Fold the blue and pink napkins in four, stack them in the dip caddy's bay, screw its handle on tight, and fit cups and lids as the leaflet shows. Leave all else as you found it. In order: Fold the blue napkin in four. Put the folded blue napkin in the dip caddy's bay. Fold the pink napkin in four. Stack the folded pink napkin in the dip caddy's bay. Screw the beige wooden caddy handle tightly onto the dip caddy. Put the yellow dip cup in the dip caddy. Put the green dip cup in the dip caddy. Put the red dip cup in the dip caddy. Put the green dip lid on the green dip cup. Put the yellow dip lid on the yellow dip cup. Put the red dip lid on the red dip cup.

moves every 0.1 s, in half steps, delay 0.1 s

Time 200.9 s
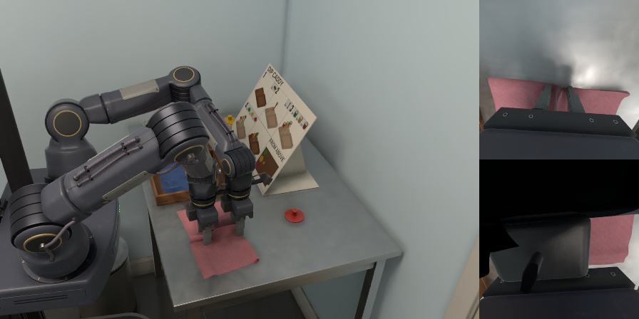C534 R478725484501600500536500407035e471608431 L501725492500600500535500406031e461642555

R498506500500500500490 L498506500500500500490
R496506499 L498506502500500500490
hold
R496506497
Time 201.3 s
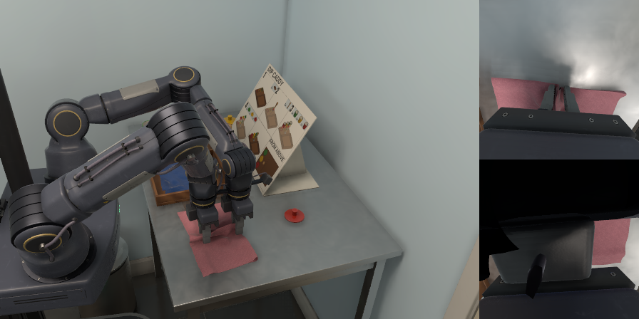C534 R478725484501600500536500407022e471608432 L501725492500600500535500406018e461642555

R496506497500500500490 L498506500500500500491
R496506497500500500490 L498506500500500500491
R498506500500500500494 L498506500500500500495
R498506500500500502494
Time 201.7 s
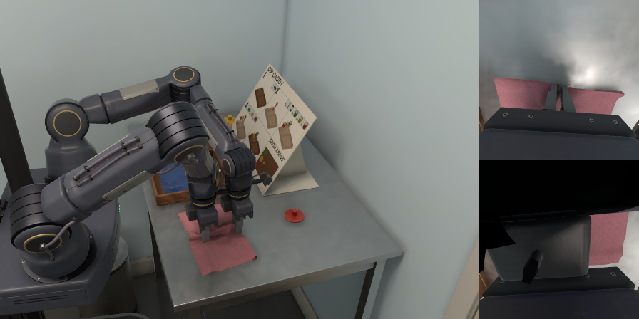C534 R478725484501600500536500407013e471608432 L501725492500600500535500406008e461642555

R498506500500500502495
R498506500500500500495
hold
hold
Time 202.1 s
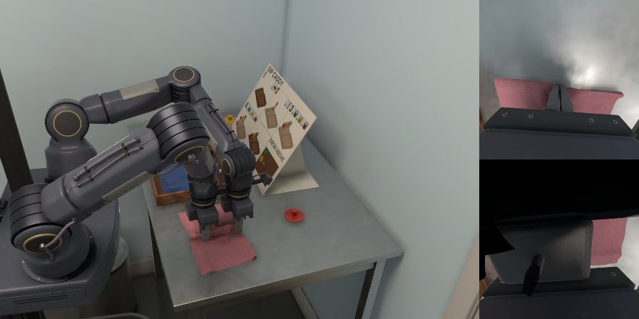C534 R478725484500600500536500407009e471608432 L501725492500600500535500406003e461642555

hold
hold
R496506497 L498506502500500500490
hold
R498506500
hold
R496506499
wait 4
R496504497 L498504500
R496502497 L498500500
R498490500 L498490500
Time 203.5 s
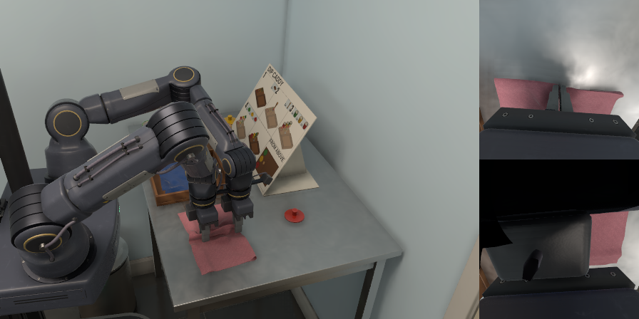C534 R478725484501600500536500407009e471608432 L501725492500600500535500406003e461642556

R498476500 L496476499
R500452500 L494452499
R500434500 L494434499
R500428500 L496426499e492464501
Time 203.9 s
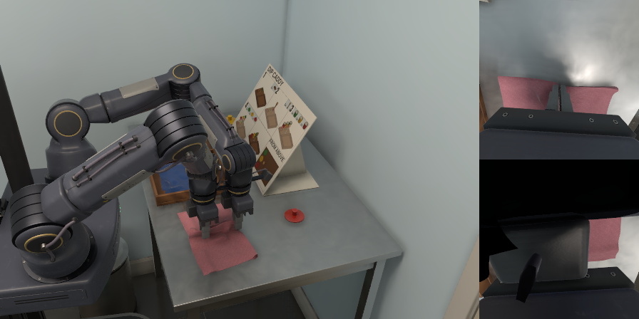C534 R478720484500600500536500407009e469605430 L500720492500600500535500406002e460639556

R500430500 L496428497e491470503
R498444500 L496444497
R498462500 L498462500
R498482500 L498482500
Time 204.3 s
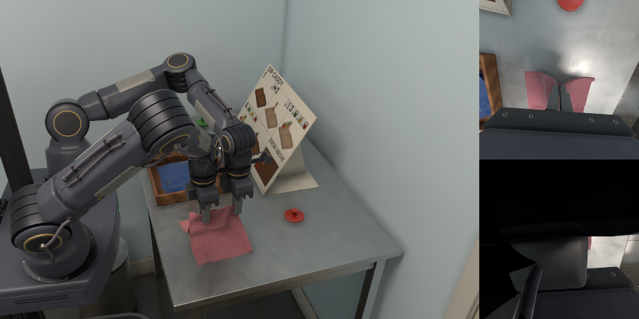C534 R478706484501600500536500407009e464598424 L500706492500600500535500406002e458632557

hold
hold
hold
hold
R496490501 L496490501
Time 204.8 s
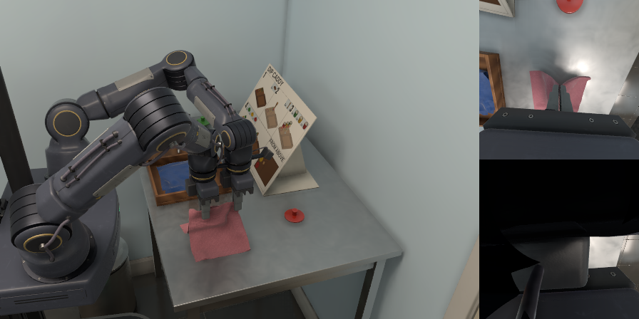C534 R478704484500600500536500407009e463597424 L500704492500600500535500406002e458631557

R493480503 L493480503
R489466506500498500500 L487466508500498498500
R484458510500496500500e488490490 L482456513500494500500
R477446514500490500500 L472446522500488500500
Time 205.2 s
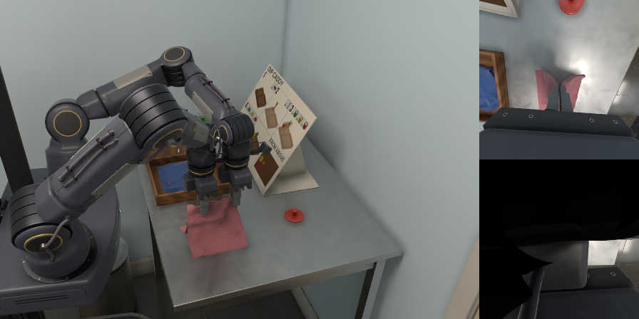C534 R477699485500600500537500407009e462595423 L498699493500600500536500407002e457628558

R470442519500484500500 L462442530500484500500
R463438526500474500500 L450438542500476500500e454456543
R454438531500468502500 L439436551500468500500e443452549
R448446534500460502500 L427446559502458502500
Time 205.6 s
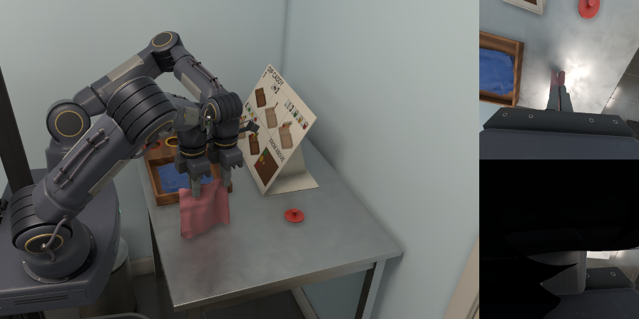C534 R471687489500600500549500413009e457591422 L490687500501600500549499413002e449620564

R445458537499454504500 L420458564501454504500
R445470539501450506500 L416468567501450506500
R442478543501450508500 L414476567501450508500
R442486545500448510500 L409482568500448510500e400458540
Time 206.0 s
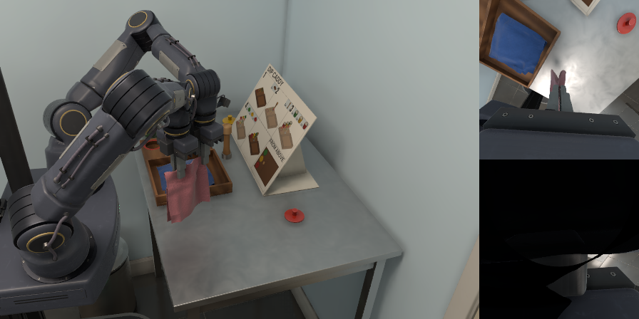C534 R460679497498600500575502433008e455589424 L474679514498600500575501434002e433608575

R441490549500446512500 L405488569500448512500e393460535
R441496549500448514500 L404494567502448512500e389458522
R443498551500448514500 L404498563502448514500
R443500551501448516500e527540559 L405498561504448515500
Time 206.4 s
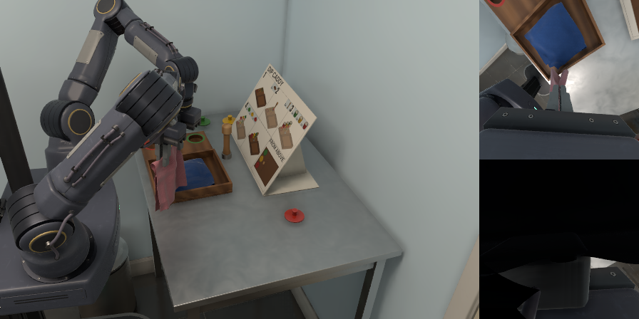C534 R448677507490599498593509465008e459593432 L455678528490599498593508465002e410599582

R442500553503450517500e524544561 L405498561504450515500
R449502548504456515500 L414498554506456515500
R452502547502458512500 L419500549506458515500e411454449
R454502543502464512500 L428500545504464513500e426478471
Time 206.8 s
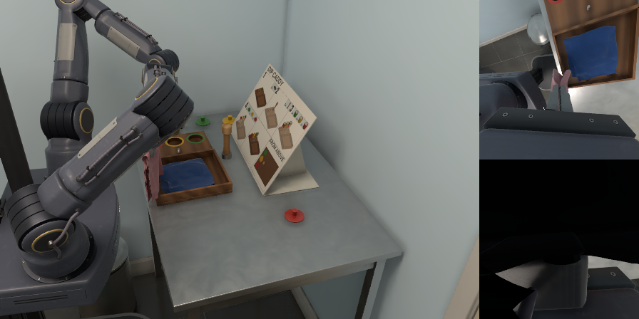C534 R437677518481598495598519500007e463601444 L436678540481598495598519499002e386589576

R455502541504468513500 L430500541504468511500e431504499
R461502538504474511500 L437500538504474511500
R466500531503480507500 L448500532505480509500
R472502522503486505500 L460500524503484507500
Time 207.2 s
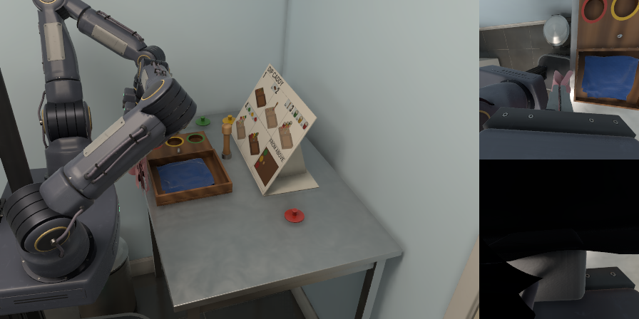C534 R429678526474596492594527521007e463607455 L423678548475596492594526521002e372588574

R477502516501490504500 L469502517501488504500
R486500512501494504500 L478502509501492504500
R488500508502494502500 L487500506
R493500503 L491498503502498502500
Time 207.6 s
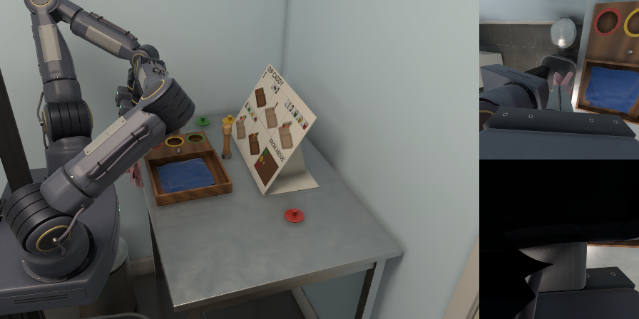C534 R425678530472596491591529528007e462610461 L418679552472596491591529528002e365591575

hold
hold
hold
hold
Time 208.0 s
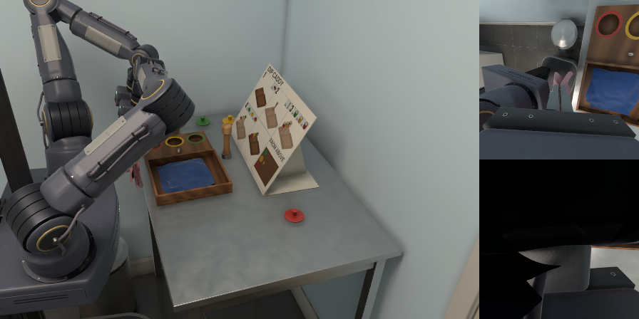C534 R424678531472596491591529529007e462610461 L417679552472596491591530529002e364591575

hold
R499498496
L499498496
hold
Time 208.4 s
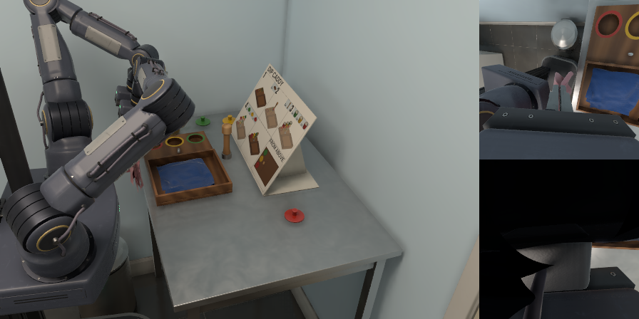C534 R424678530472596491591529529007e462610461 L417679552472596491591530529002e364591575

hold
hold
hold
hold
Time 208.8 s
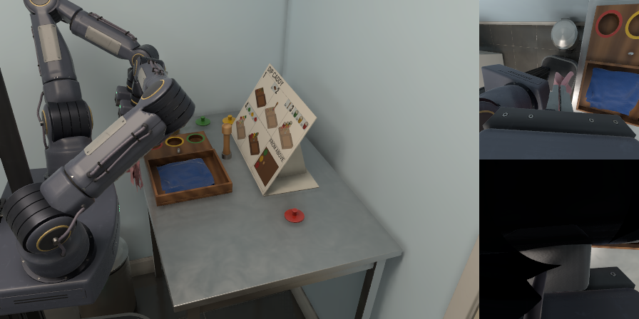C534 R424678530472596491591529529007e462610461 L417678552472596491591530529002e364591575

hold
hold
hold
R500514498 L500514498
R504530499 L506530501
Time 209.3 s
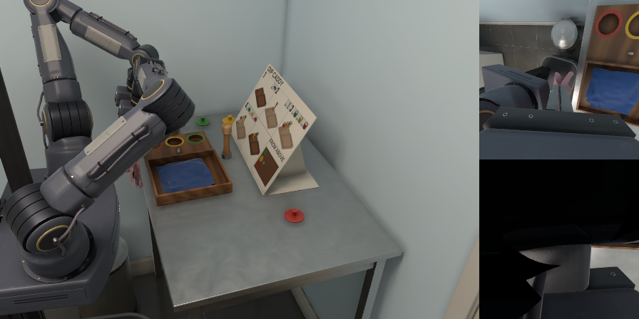C534 R424678530472596491591529529007e462610461 L417678552472596491591530529002e364591575

R520546503 L521544506500500498500e545498510
R537552508 L537550508e559516534
R560544518 L562544517501500496500e572538555
R581530524500500498500 L583528524503500496500e575550559
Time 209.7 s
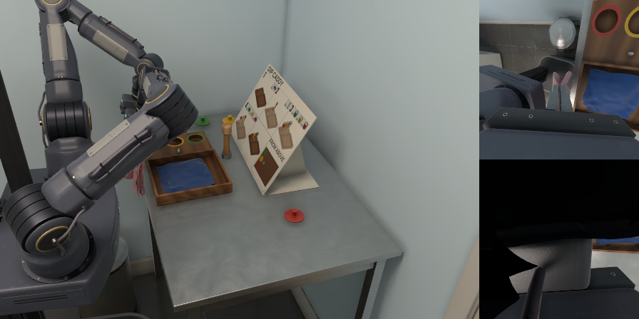C534 R428687531472596491591529529007e464614462 L421687553472596491591529529002e373591578

R595520528505500495500 L595518528507500495500e577552551
R597518526509500493500 L599516529511500494500e579550540
R595528528515502494500 L595528526515500494500e588552531
R587542527520500501500 L587542525518498499500e598556523
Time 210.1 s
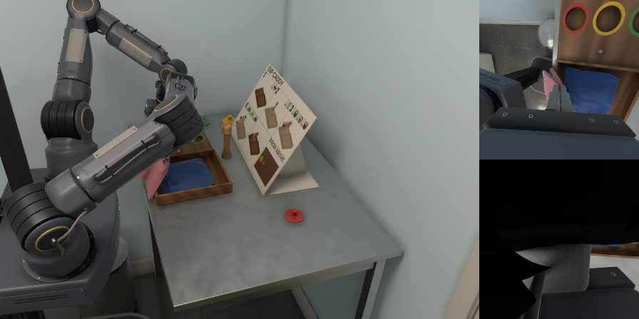C534 R447692537474596494592526530007e467621464 L440692560475597495592526530002e389602589

R580558521523500510500 L579556523523498508500e613566515
R572568518522500516500 L571566522524498516500
R566572515520500514500 L563570521522498516500
R560568514520498512519 L557570522520500512519
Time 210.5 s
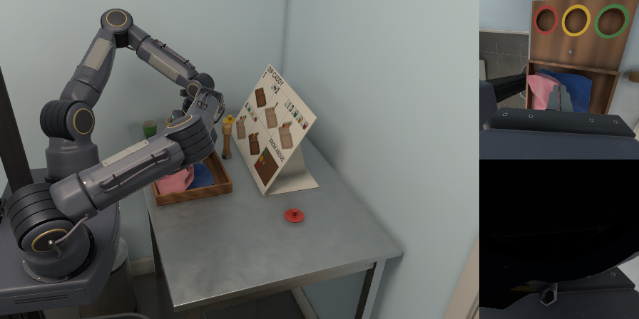C534 R464704543469595507590527533003e473633462 L457703565470595508590526534002e411615592

R547556510515498507500 L546558518515500507500
R537544506510500504500 L536544514510500504500
R519522505 L521522510
R510508502 L510508504
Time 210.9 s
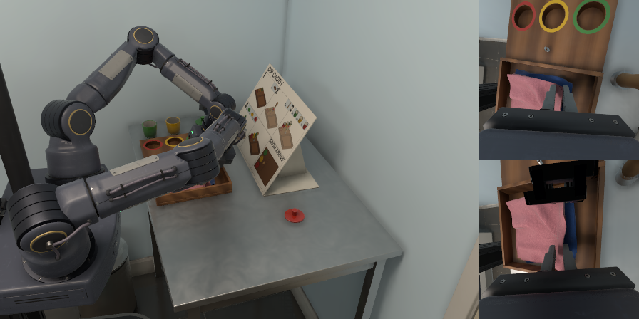C534 R475716545463591517588529537021e475645462 L467716569463591517588529537020e427626590

R504500501 L504500499
R506496499 L506496499
R512490502 L514490500500500498500
R520480503502500498500 L520480501e507502497
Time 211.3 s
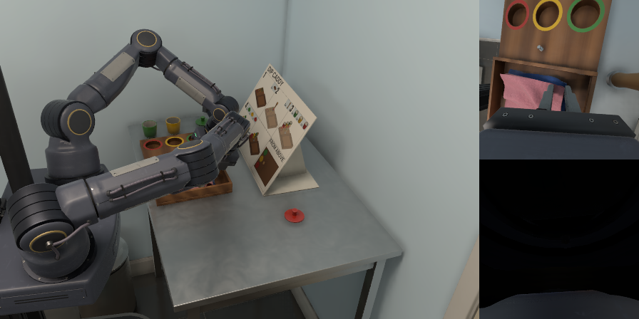C534 R477717546463591517588529537022e475647463 L469717570463591518588528537021e428627589

R523464498503502492500e501488496 L525464498501502492500e501490496
R524448492502504488500 L521448495502504488500e490476496
R514432480497504483500 L509432495499506484500
R502426474491504480500 L494426499493504481500
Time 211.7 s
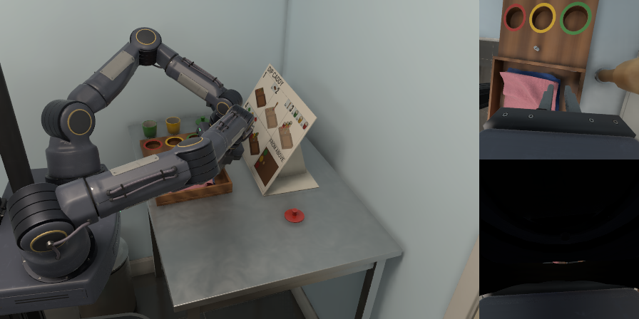C534 R482711546467593519590525536022e475644462 L474710570468593519590524536021e428624589

R492436474489504482500 L484436501489502482500
R489454480490502486500 L481454503488502486500
R494478489493500493500 L489478502
R499492494
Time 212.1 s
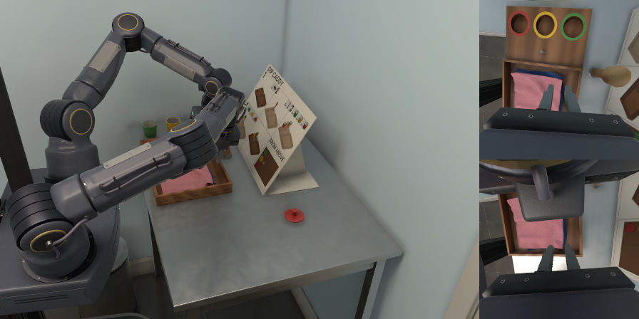C534 R481698542479597513593516533022e474631459 L472698570480597513593515533021e416614590

L499498496500500500500
hold
R496498497
L498498500
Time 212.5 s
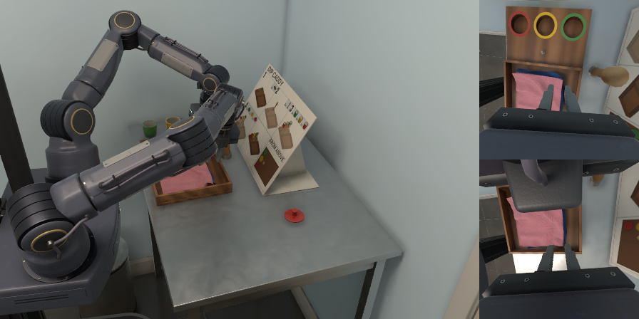C534 R481698541480597512593515532022e473630459 L472697570481597512593514532021e415613590

hold
hold
R495492483501506496500 L500496498500490498500
R488484463501514492500 L502490500503480496500
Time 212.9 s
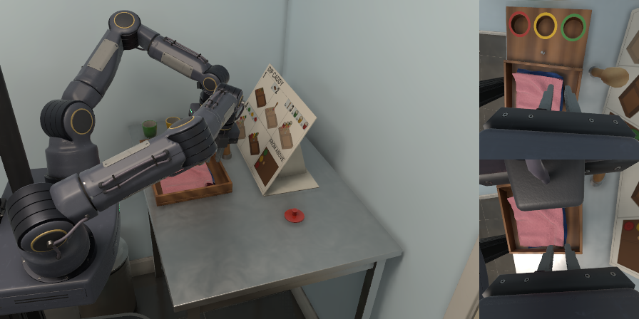C534 R481698541480597512593515533022e473630459 L472697571481597512593515532021e415613590

R483474434500524488500e508444426 L504484503503464494500e496496499
R475466409499532484500e500426405 L508480503505448493500e494492497
R468456389499542484500 L509476506506434489500e493488495
R462450378498550488500 L511474506508428489538
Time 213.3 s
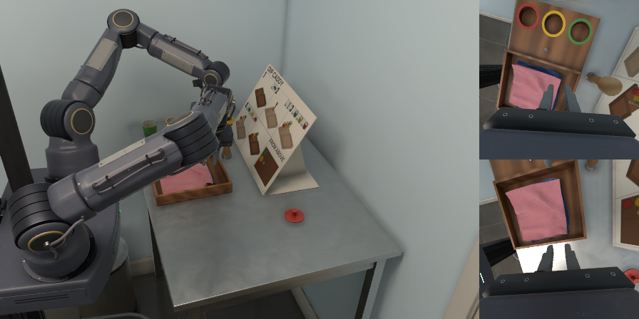C534 R478693530490598514598507518022e474619445 L473695572481598510583511554021e414612590

R461446372495556493500 L509474508506426489500
R461444372494558499500 L511478508506426491500
R458442373493560503500 L511482508506424491500e497488493
R458442373493562505500 L511488506505426495500e501494496
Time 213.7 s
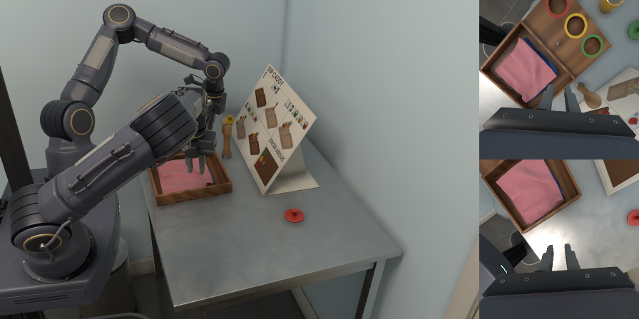C534 R471683504502599514598501479022e464598422 L475690573485599505545502589022e412607588

R458442373493562505500 L509492506503426496500e503496496
R457440371493564505500 L511494508501424496500e503494494
R455438371493564505500 L509494506501422496500e501494496
R456442375495562505500 L509494506501424496500e499494496
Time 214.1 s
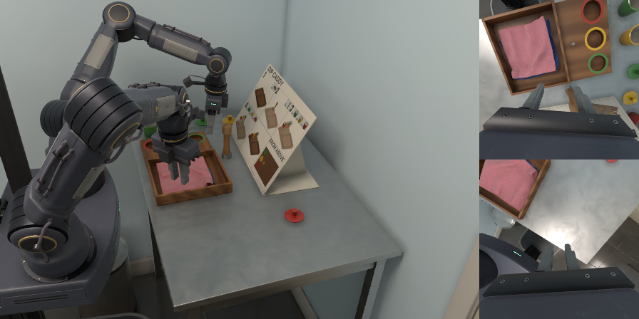C534 R463671478505600508579501439022e442583403 L478688575487599500493499600059e412606587

R457444371495562505500 L511494506503424496500e499494494
R455452369495560507500 L511494508503424496500e499492494
R455466371495558507500 L511494508501424496500
R454482375497554506500 L512496510501422496500
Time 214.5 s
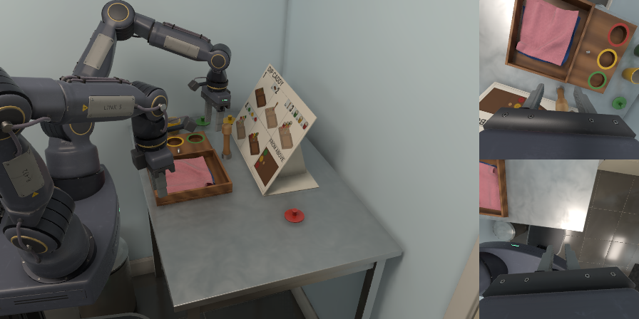C534 R455661452504600503546501411022e404574395 L480687576491599495443499582059e412604585

R458498386497546506500 L513496508502422498500
R466506401499536504500 L511494508504424499500
R477506433499522504500 L511494508504426499500e501492492
R485502459500514502500 L511496510504424499500
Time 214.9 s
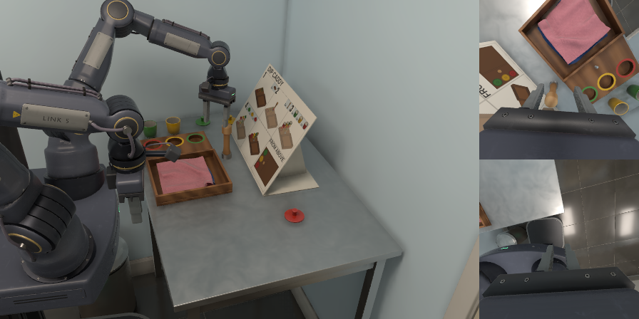C534 R447660429501600501514500401022e377575403 L483687579496600492409499540059e412602583

R493500483 L511496510504422501500
L511494510504424501500
L511494510504424501500
R498498498 L511494510504424499500e504492490
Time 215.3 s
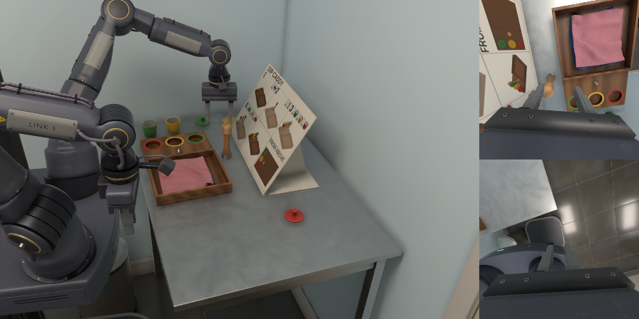C534 R445660424500600500508500400022e373576405 L486686581499600494401499487059e413600581

L511496510502424498500
L508498512502424500500
L508500512502424502500
L509504510504424503500
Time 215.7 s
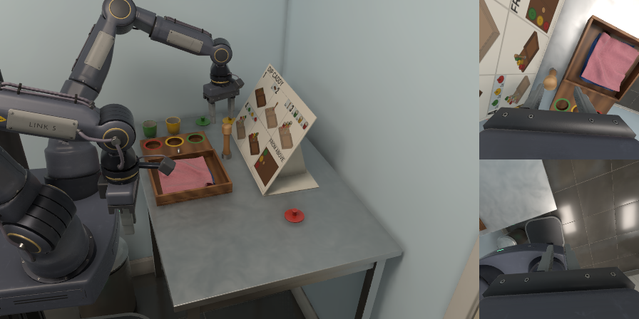C534 R445660424500600500508500400022e373576405 L488686583502600496422499437059e414598578

L511506510504424503500
L509508510502424502500e517504493
L507508509502430502500e515506496
L507506509502436502500
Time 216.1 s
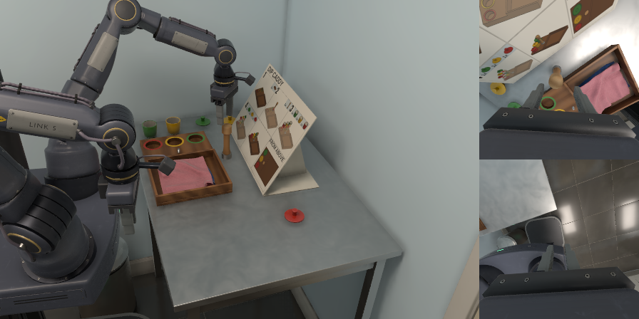C534 R445660424500600500508500400022e373576405 L490687586501600499465499406059e418598576

L505502505502452502500
L502502502500470500500
L500500500500486500500
hold
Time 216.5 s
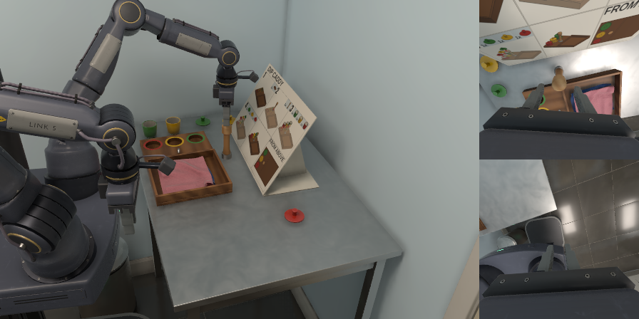C534 R445660424500600500508500400022e373576405 L492688587500600500499500400059e421598575

hold
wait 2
L498508500
L498518500
L496536497
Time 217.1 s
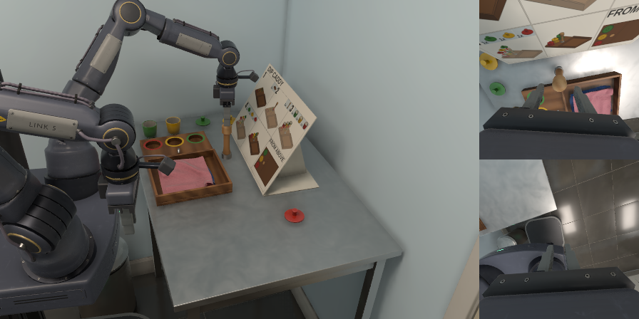C534 R445660424500600500508500400022e373576405 L492689587500600500502500400059e421599575

L498546498e519508495
L498552498502500498500e524508490
L498550498e524508488
L496542497e520508491
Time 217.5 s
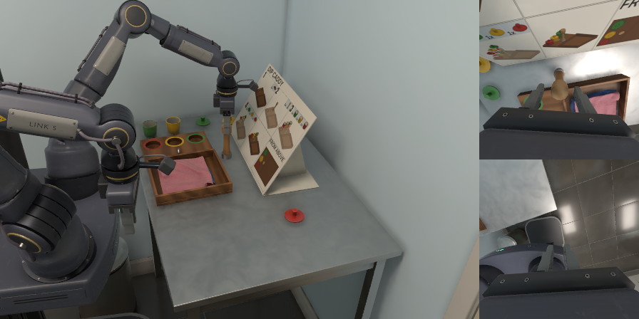C534 R445660424500600500508500400022e373576405 L492698587500600500502500400059e425601574

L498526500e515506492
hold
hold
hold
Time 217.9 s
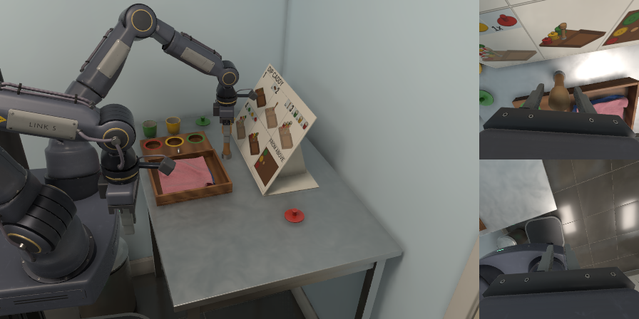C534 R445660424500600500508500400022e373576405 L492705587500600500502500400059e428602573

hold
L498500500500500500460
L498500500500500500460
L498498498500500500460
L498498498500500500460
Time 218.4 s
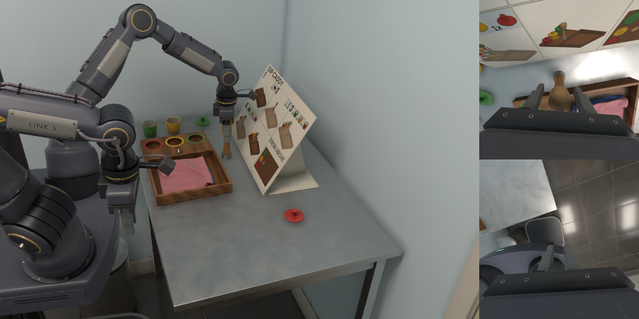C534 R445660424500600500508500400022e373576405 L492705587500600500502500400057e428602573

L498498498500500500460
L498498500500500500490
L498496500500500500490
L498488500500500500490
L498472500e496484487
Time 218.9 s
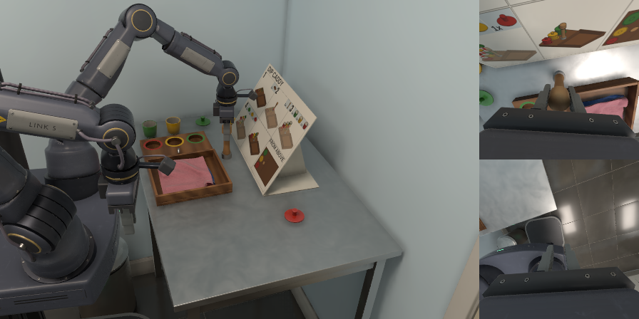C534 R445660424500600500508500400022e373576405 L492705587500600500501500400034e428602573

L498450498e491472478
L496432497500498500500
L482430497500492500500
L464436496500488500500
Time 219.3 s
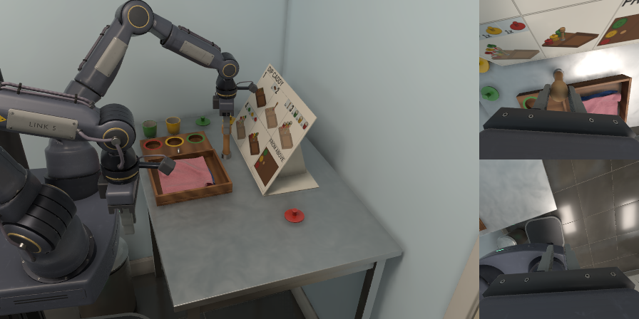C534 R445660424500600500508500400022e373576405 L491696587500600500502500400035e426597570

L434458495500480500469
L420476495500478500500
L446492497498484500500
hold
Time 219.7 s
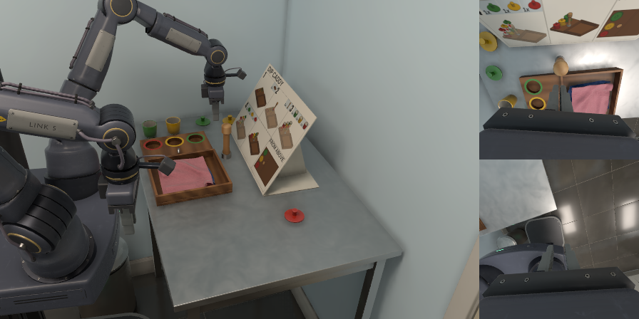C534 R445660424500600500508500400022e373576405 L480687586501600500514500401000e415588566

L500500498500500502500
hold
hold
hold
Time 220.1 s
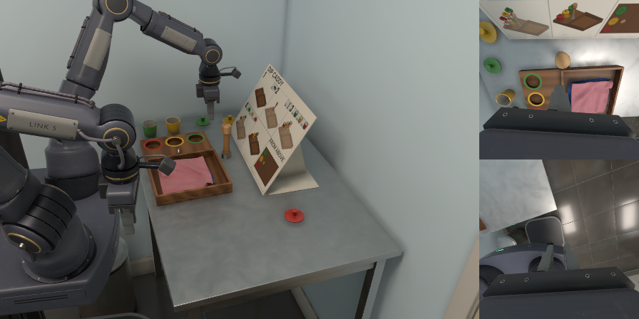C534 R445660424500600500508500400022e373576405 L478687586500600500517500401000e414588566

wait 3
L500498498500500500540
L506498499500504500540
L514500500500508500540
L526500502500512500540
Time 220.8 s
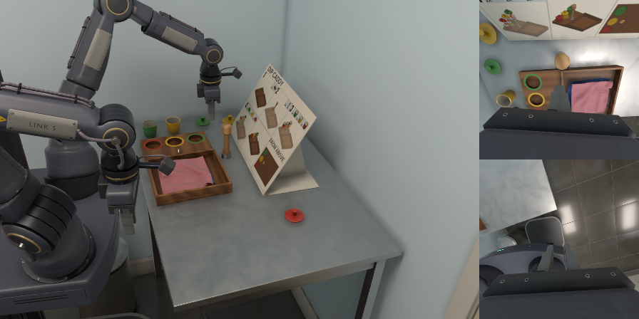C534 R445660424500600500508500400022e373576405 L479687586500600500515500401000e414588566

L538502504500516500540
L544502503500520498540
L544502503500520498538
L534500502500516500500
